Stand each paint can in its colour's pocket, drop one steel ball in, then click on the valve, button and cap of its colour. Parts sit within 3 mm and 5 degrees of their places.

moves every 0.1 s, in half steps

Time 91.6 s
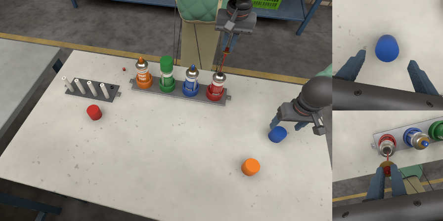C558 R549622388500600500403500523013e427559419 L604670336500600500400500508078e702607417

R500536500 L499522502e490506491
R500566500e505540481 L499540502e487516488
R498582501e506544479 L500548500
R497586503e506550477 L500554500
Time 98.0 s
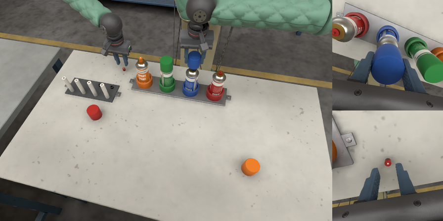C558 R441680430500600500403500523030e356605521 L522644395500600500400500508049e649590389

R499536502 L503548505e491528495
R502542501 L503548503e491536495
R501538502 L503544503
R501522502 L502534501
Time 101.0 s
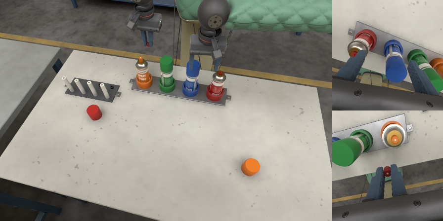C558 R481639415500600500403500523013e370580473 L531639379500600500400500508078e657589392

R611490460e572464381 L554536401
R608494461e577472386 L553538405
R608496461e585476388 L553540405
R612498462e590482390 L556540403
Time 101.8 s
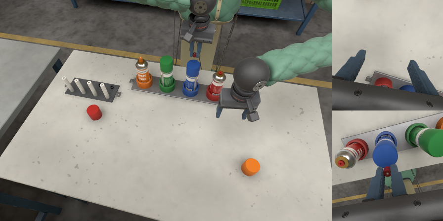C558 R526638397500600500403499523013e406568430 L553656338500600501400500508078e666600395

R608500461e602498422 L553540405
R598506467e593506432 L551540404
R584516473e582514444 L551540404
R550520483 L547532413
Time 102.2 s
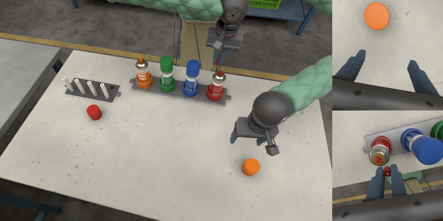C558 R546640390499600500403499523013e425567417 L564665317500600501400500508078e665604394

R523522492 L542530422
R504512499 L527520445
L513510468
L504502486
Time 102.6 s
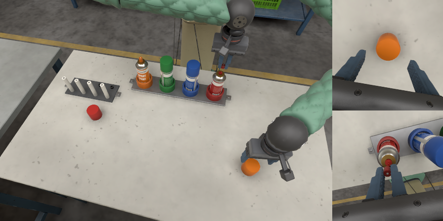C558 R550643388500600500403500523013e428568415 L571670304500600500400500508078e663607393

R499498504
hold
hold
hold
hold
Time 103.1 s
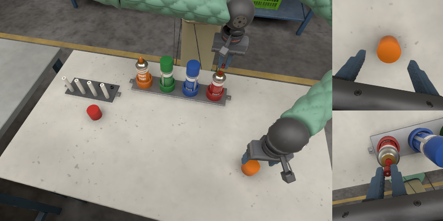C558 R550643388500600500403500523013e428569415 L572671304500600500400500508078e662607393

R497496503 L497496503
R495498505 L495494503
L495494503
R495498503
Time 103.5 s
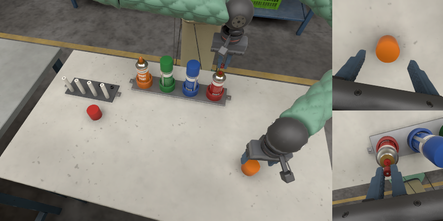C558 R549643389500600500403500523013e427569415 L571670304500600500400500508078e662607393

hold
hold
R499508502 L499516502
R500520500 L499536504
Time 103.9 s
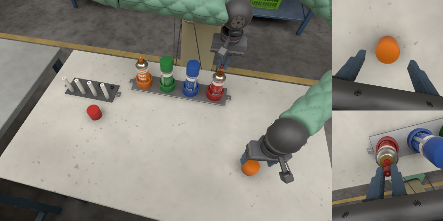C558 R549645388500600500403500523013e427569415 L571673304500600500400500508078e662607393

R500526500 L499560504
R500524500 L499568502
R499522502 L499558502
R499520504 L499538504500500500468
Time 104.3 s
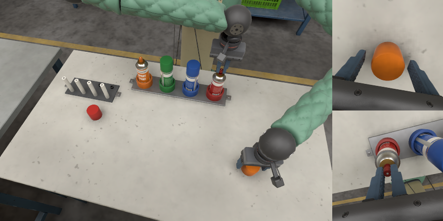C558 R549649388500600500403500523013e428572414 L571685304500600500400500508078e661614393

R499520504 L499514502
R499526502 L499504502
hold
R499520502
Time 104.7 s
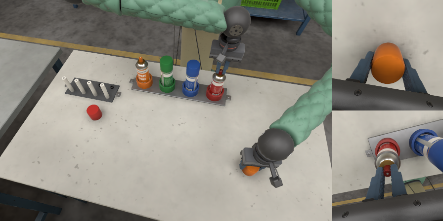C558 R549651388500600500403500523013e428573413 L571687304500600500400500508050e661615393

hold
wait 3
R499506502e503506497
R499496502500500500517
R499494502
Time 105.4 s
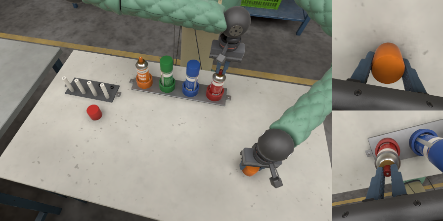C558 R549651388500600500403500523013e428572414 L571687304500600500400500508049e661615393

R499494504
hold
hold
hold
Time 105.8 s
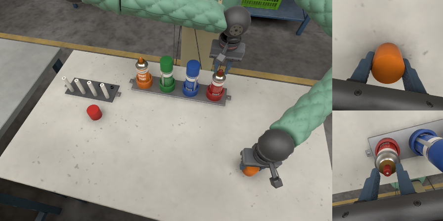C558 R549650388500600500403500523030e428572414 L571687304500600500400500508049e661615393

R499494502
R499478502
R496460501500500500540 L499496504
R482444499500500500540 L496484505
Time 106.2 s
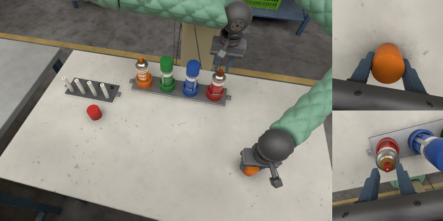C558 R549645388500600500403500523032e427570414 L571687304500600500400500508049e661615393

R462442496500500500540 L491466510
R428454491500500500536e440494537 L469450531
R402478488e423510547 L445446556
R384500483e413526553 L428448574e475480491
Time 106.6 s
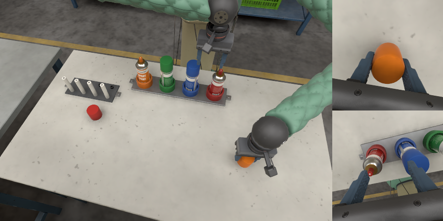C558 R533638385500600500403500523079e416568423 L564678311500600500400500508049e661611393

R383514480e415534553 L422452580
R384522478500500500500e423534554 L420452582
R387526481e427536555 L422458580
R389526480e433538554 L422456580
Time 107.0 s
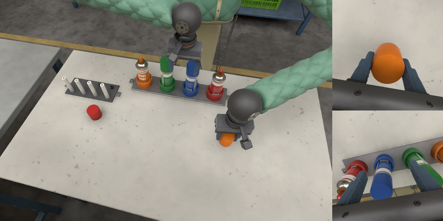C558 R509643381501600500403501523079e398573435 L547669328500600500400500508049e658606391

R389526482e440536554 L422454580
R389526482e444538553 L424454581
R389524480e451534551 L423454583
R389526480e450534555 L423456583
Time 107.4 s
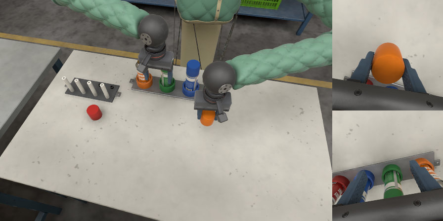C558 R485649376501600500403501523079e385580449 L531660344500600500400500508049e651601389

R389524480e460530549 L424456581
R389524480e462528550 L424454581
R389524480e467530545 L421454582
R387526481e469528545 L421454582
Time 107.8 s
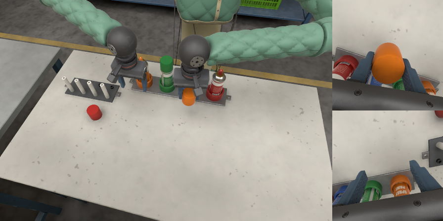C558 R462655372501600500403501523079e375585462 L514651361500600500400500508049e640597386

R389524482 L424454581
R391524481 L423456583
R387524480 L423452585
R387524480e484520529 L424454581
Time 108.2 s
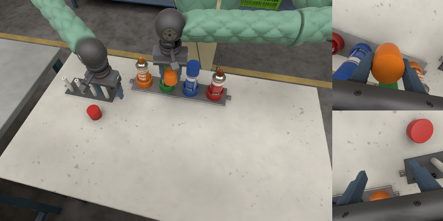C558 R438661368501600500403501523079e369590472 L498642377500600500400500508049e626591385

R391526481e487516523 L424454581
R405528484e492518514 L423458583
R421534487e497516503 L423464583
R448532492e502512494 L423476585
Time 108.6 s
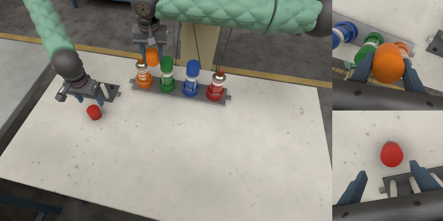C558 R419668364501600500403501523079e366593478 L481634394500600500400500508049e609586385

R478526496e503514490 L426490581
R496514501e503514488 L438514568
Re506504485 L455534550
L478542527
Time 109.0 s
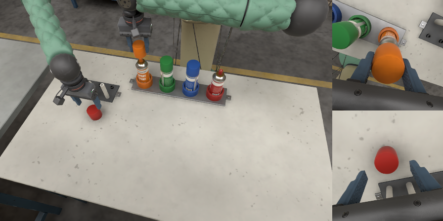C558 R417671364500600500403500523079e366594478 L469639406500600500400500508049e595586386

L492534512
R504494501 L501514502
hold
hold
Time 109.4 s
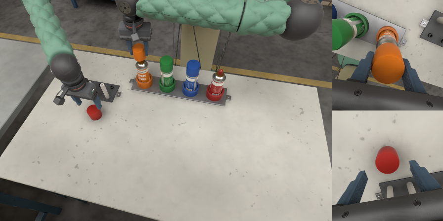C558 R417671363500600500403500523079e366594478 L469642407500600500400500508049e593589386

hold
hold
hold
R506496502 L506496502
R508496500 L508496500
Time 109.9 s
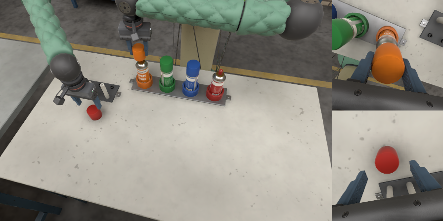C558 R417671364500600500403500523079e366594478 L469642407500600500400500508049e593589386

hold
hold
hold
R499514504 L500514506
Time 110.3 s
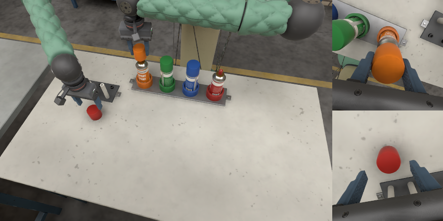C558 R418671363500600500403500523079e366594478 L469642407500600500400500508049e594589386

R498536506 L500530508500500500490
R499558504 L500546506
R502564501 L501548502
R504556501 L503544503
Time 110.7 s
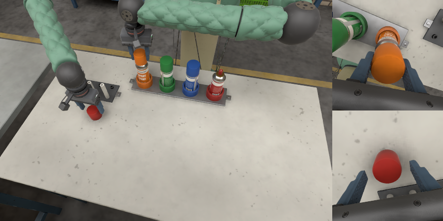C558 R417681364500600500403500523079e366598477 L469651407500600500400500508050e593594385

R503538503500500500468 L503532503
R501516504 L503526503
L503526503
L501528502
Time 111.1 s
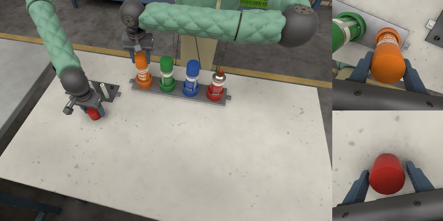C558 R417687364500600500403500523055e366600476 L469654407500600500400500508052e593596385

hold
hold
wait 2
R502498501500500500496
hold
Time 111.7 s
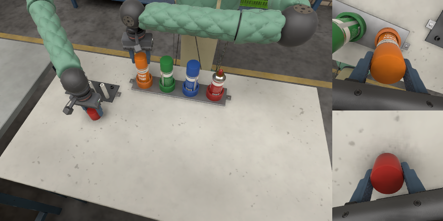C558 R417687364500600500403500523049e367600476 L469654407500600500400500508052e593596385

hold
L501512502
L501500502500500500523
L501498502
L503498505
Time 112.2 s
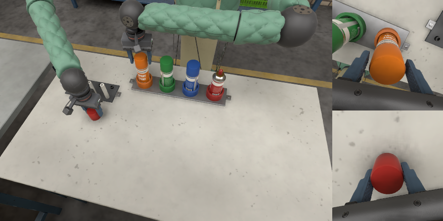C558 R417687364500600500403500523049e367600476 L469655407500600500400500508074e593596385

hold
hold
hold
L502494501
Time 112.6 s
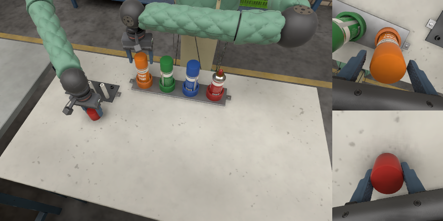C558 R417687364500600500403500523049e367600476 L469654408500600500400500508075e593596385

L502480501
L502460501
L504432501
R503496503 L511414497
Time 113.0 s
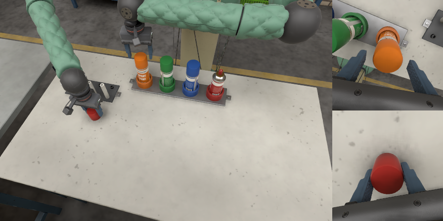C558 R417687364500600500403500523049e366600476 L469645407500600500400500508075e593592385

R503482503 L531412479
R508460502 L551424458
R524430504e505478491 L570442440e563478497
R543410510 L581458431
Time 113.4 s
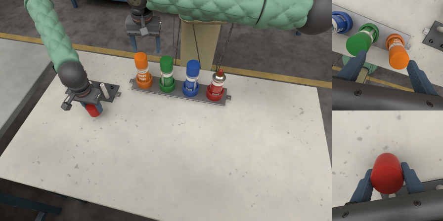C558 R420677364500600500403500523049e366597477 L480631397500600500400500508075e604584385

R567408514 L586470428
R584422519 L586480428
R595434518e518476464 L587484426
R599444519e522476458 L585486426
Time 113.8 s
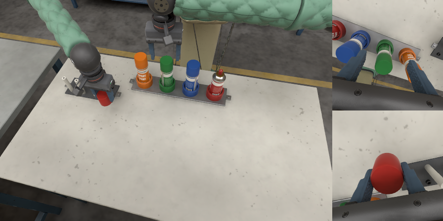C558 R437662367500600500403500523049e368592474 L497627382500600500400500508075e621583385

R604450520e525476453 L587486426
R606456523 L586484428
R612458522 L589484425
R610462522 L589484427
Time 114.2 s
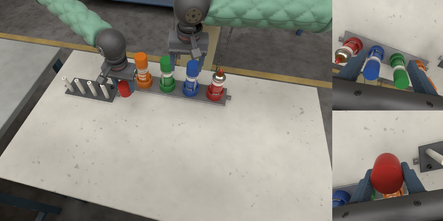C558 R459653371500600500403500523049e373587465 L515625366500600500400500508075e637584387

R610464522e540476438 L587486426
R610464522e545474436 L587484426
R612464522e547474434 L587484426
R610464524e551478433 L587484426
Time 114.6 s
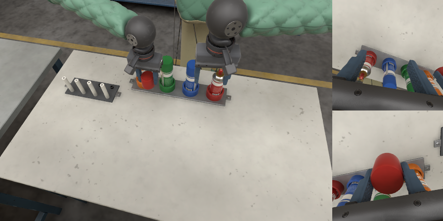C558 R481647376500600500403500523049e381581454 L533622350500600500400500508075e650585390

R610462524e556476432 L587484426
R610464524e560478431 L587484426
R610464522e565478431 L587484426
R610464522e568476432 L586486428
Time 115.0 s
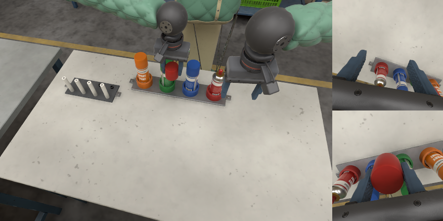C558 R504640380500600500403500523049e392574442 L550619334500600500400500508075e660585394

R610464522e574474433 L578486434
R610466522e578474434 L570486442
R612470522e582478435 L548490461
R612476522e584482436 L531492477
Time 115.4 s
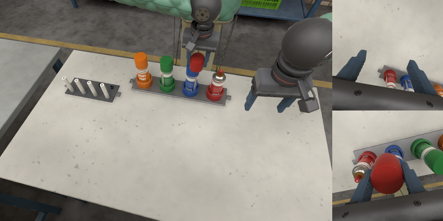C558 R527634384500600500403500523049e407567430 L563617324500600500400500508075e665584396

R612488524e590488436 L515496492
R606500523e589496439 L505496497
R584524519e572512449
R557540511
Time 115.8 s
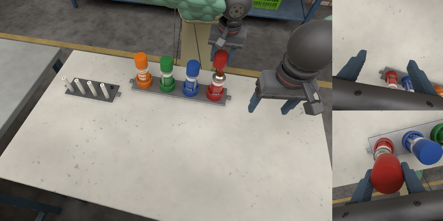C558 R547636388500600500403499523049e424564418 L564617322500600500400500508075e665584396

R529542508
R511532505
R501514504
hold
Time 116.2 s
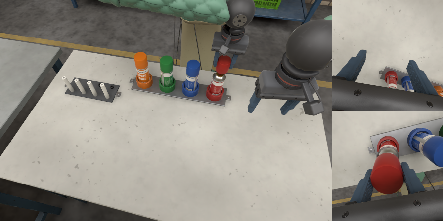C558 R549642388500600500403500523049e428568415 L564617322500600500400500508075e665584396

hold
hold
R498498501
hold
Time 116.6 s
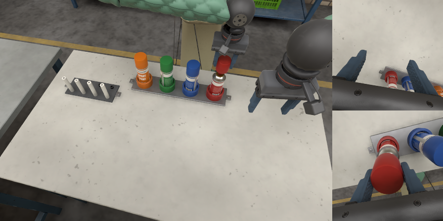C558 R549642388500600500403500523049e428568415 L564617323500600500400500508075e665584396

L497498503
R493498502 L495498503
L495498503
L495496503
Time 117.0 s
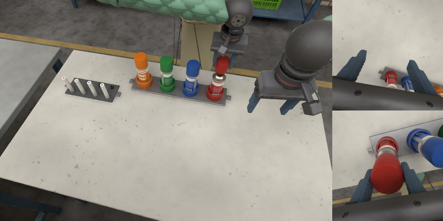C558 R549642388500600500403500523049e427568415 L564618322500600500400500508075e665584396

L497496503
R499498502
R499500502
R501514504
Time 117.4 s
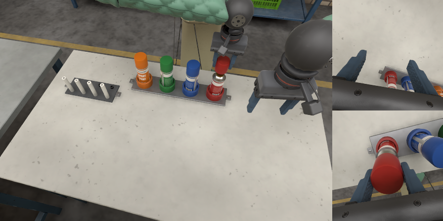C558 R549643388500600500403500523049e427568415 L563617323500600500400500508075e665584396

R503530505500500500490
R501544504
R499548502e508528488
R499544504498500499500
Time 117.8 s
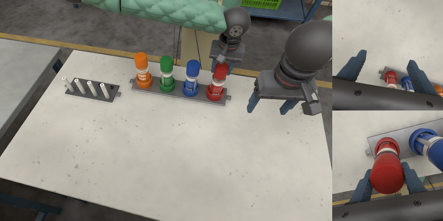C558 R549652388500600501403500523050e428572414 L563618322500600500400500508075e665584396

R499534504
R499526504
R499526502
R499528502
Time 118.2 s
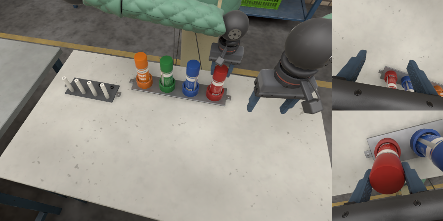C558 R549654388500600499403500524052e428574413 L563617323500600500400500508075e665584396

hold
hold
hold
R499512502
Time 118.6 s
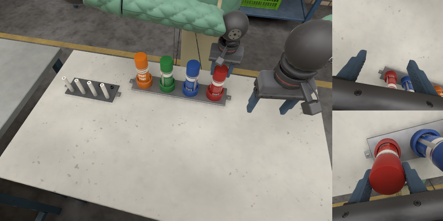C558 R549654388500600499403500524052e428574413 L563618323500600500400500508075e664585396

R499500502502498501523
R499498504
R499496504
hold
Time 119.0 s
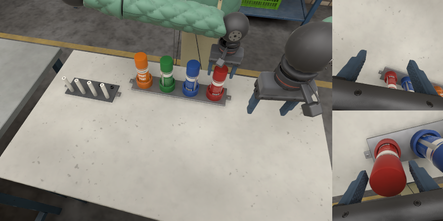C558 R549655388499600500403499523075e428574413 L563618322500600500400500508075e665585396

R498490506
R499480504
R499464502
R498438499
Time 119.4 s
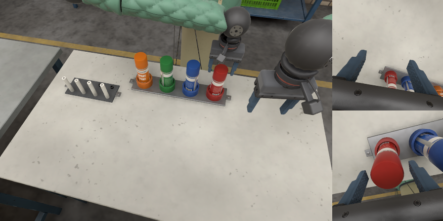C558 R549650389499600500403499523075e428572413 L563617323500600500400500508075e665584396

R497416497e494466513
R485406486e489464518
R470408473e480472521
R458414457e473482522
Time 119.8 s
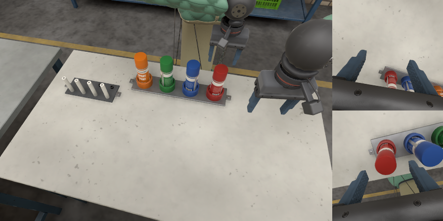C558 R545631384500600500403500523075e425564418 L564617323500600500400500508075e665584396

R452428449e474490518
R453438452e479494515
R459448460e485498510
R472462472e493502504
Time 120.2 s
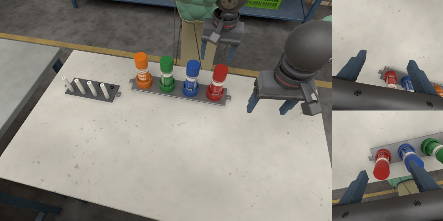C558 R536620374500600500403500523075e420560422 L563618322500600500400500508075e665585396

R484474483e498502499
R491486493
hold
hold
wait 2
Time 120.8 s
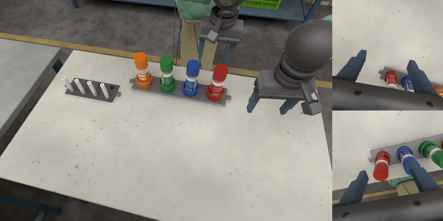C558 R535618373500600500403500523075e419559423 L563617323500600500400500508075e665584396

hold
R503498505
hold
hold
hold
